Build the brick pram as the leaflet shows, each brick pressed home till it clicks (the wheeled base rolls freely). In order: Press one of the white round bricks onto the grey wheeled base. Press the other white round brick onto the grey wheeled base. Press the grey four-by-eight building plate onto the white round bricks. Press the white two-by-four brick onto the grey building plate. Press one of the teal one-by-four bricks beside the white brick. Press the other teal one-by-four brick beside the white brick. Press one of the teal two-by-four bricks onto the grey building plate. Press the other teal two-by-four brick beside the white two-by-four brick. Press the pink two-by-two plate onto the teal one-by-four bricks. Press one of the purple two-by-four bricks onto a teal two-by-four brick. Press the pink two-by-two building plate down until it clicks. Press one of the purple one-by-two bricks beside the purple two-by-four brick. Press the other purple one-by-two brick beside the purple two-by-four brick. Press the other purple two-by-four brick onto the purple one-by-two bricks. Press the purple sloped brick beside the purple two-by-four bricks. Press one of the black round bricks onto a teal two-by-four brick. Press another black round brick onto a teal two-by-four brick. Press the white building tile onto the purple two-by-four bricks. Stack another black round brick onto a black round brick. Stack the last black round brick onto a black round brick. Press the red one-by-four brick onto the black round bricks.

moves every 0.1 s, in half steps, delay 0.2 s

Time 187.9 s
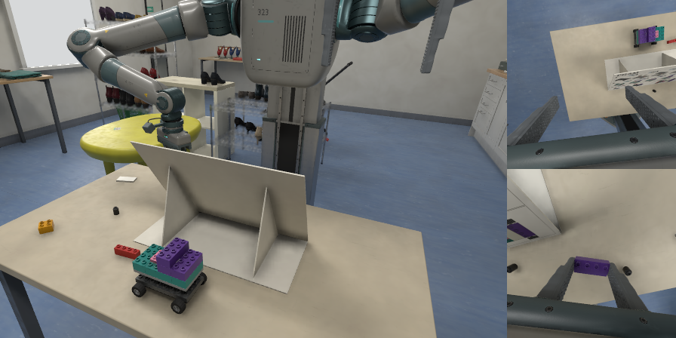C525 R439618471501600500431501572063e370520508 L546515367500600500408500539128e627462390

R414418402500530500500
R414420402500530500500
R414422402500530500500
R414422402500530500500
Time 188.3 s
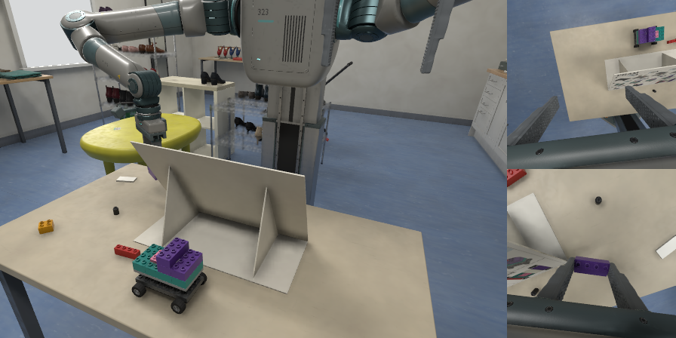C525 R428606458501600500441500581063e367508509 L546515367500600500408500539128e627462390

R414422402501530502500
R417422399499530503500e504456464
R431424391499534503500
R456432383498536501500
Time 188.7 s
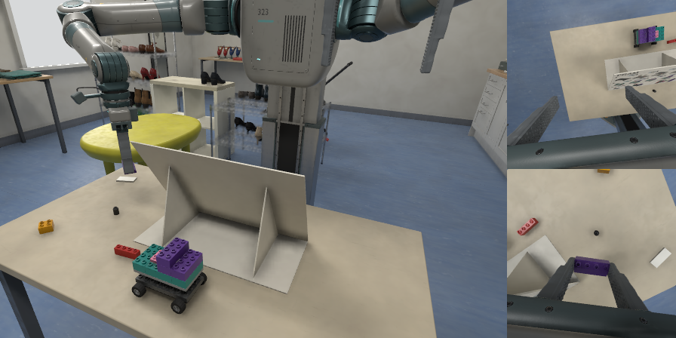C525 R414594442501600500455500590063e367500508 L546515367500600500408500539128e627462390

R497448376500538500500
R538468375500538500500
R574486380499538503500e550500369
R597500390499536503500e560508366
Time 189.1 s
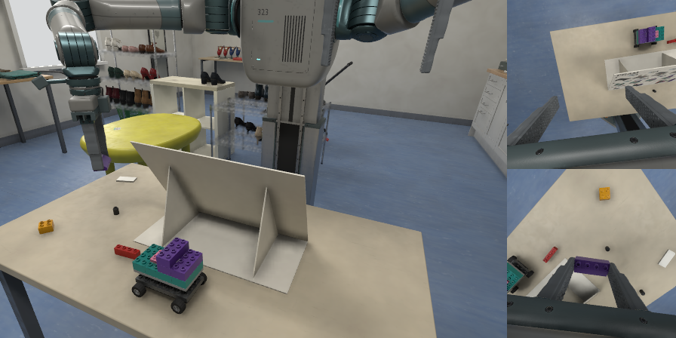C525 R406583425501600500473500596063e369495498 L546515367500600500408500539128e627462390

R612510398498534501500e569510366
R617516404498530501500
R618518406498530501500
R619518408498530501500
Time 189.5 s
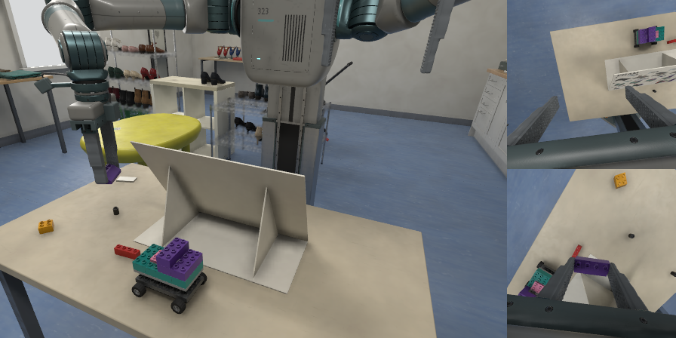C525 R421583404500600501496499600063e377495478 L546515367500600500408500539128e627462390

R619518408497530499500
R619518408497530499500e599524394
R620518410497530499500e607522396
R619518408498530501500e616522401
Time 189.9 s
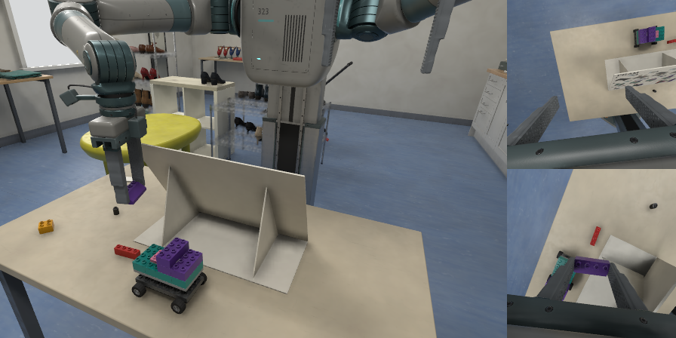C525 R440586389500600501512499599063e391499459 L546515367500600500408500539128e627462390

R619518408498530501500e623524406
R616520410498528501500e630528412
R601534424497524499500e617534430
R578548442497520499500
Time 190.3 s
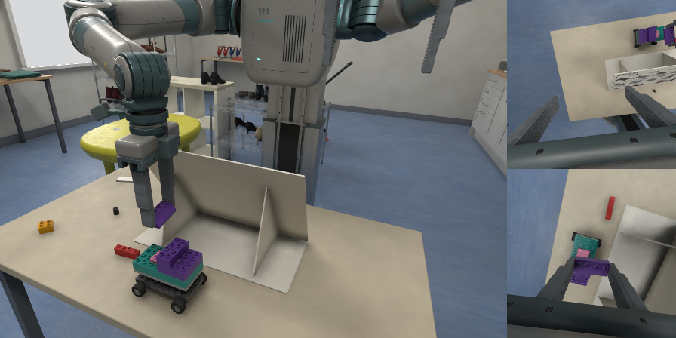C525 R459589374500600501528499596063e408502443 L546515367500600500408500539128e627462390

R545548466
R520536486
R505520497
hold
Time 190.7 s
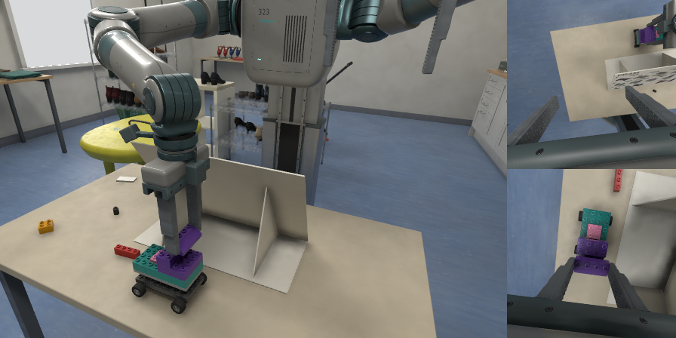C525 R471595365500600501538499593063e424507434 L546515367500600500408500539128e627462390

R501502502500500500500
R499498503
R499498503
hold
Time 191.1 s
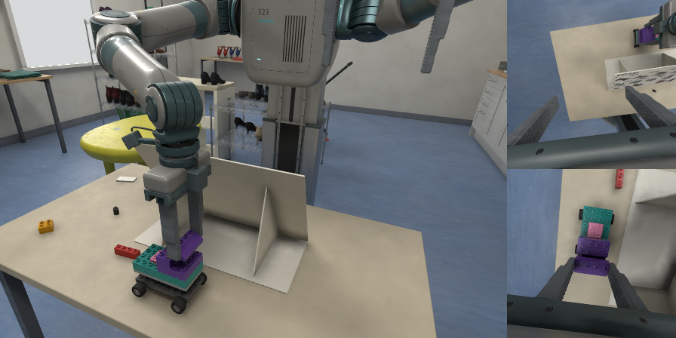C525 R472598364500600500538500592063e426509434 L546515367500600500408500539128e627462390

hold
hold
R497496504
hold
R497496504
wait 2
R499512503
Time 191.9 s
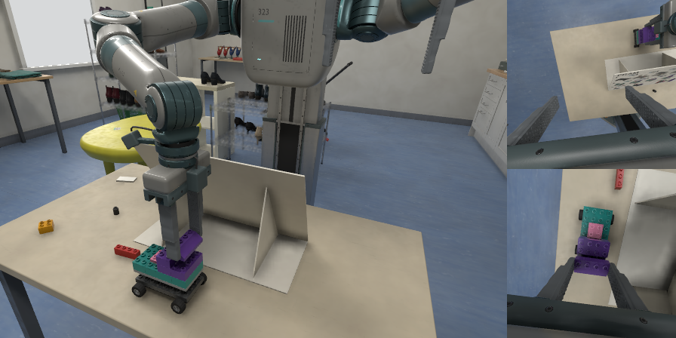C525 R471598364500600500538500592063e426509434 L546515367500600500408500539128e627462390

R498526501
R496534502
R495530503
R496520504
R497512504
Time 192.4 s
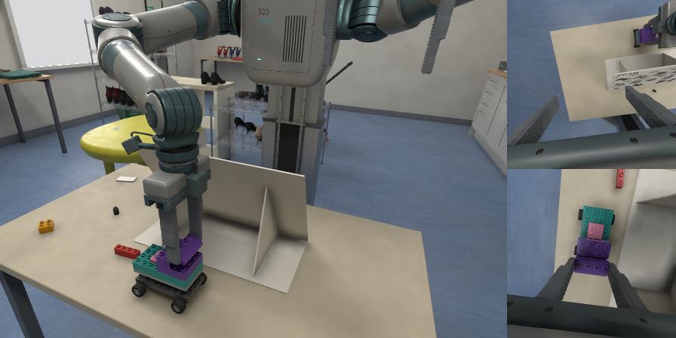C525 R471601364500600500538500592063e426511434 L546515367500600500408500539128e627462390

R497508504
R499506503
R499508503
R499510503
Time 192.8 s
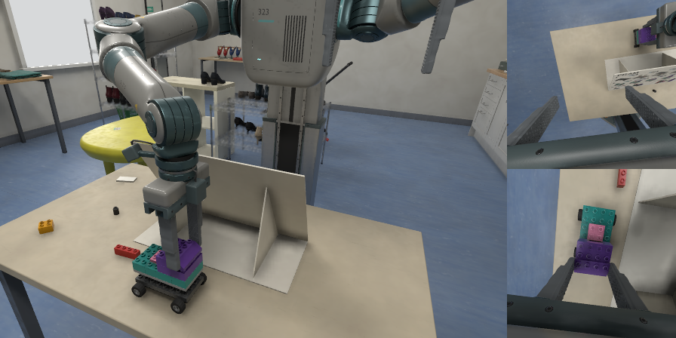C525 R471604364500600500538500592063e427513434 L546515367500600500408500539128e627462390

R499514503
R499518503
R497522504
R497526504
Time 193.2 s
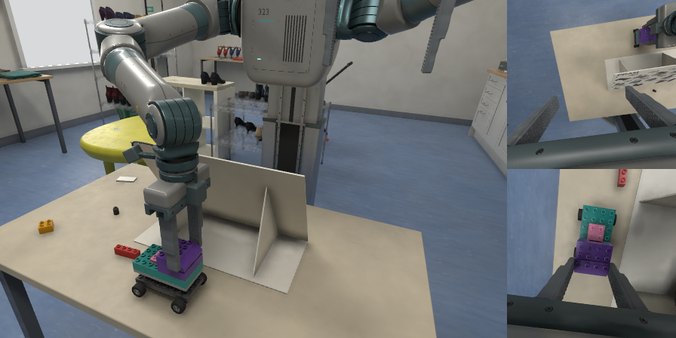C525 R471605364500600500538500592063e427513434 L546515367500600500408500539128e627462390

R496526504
hold
hold
hold
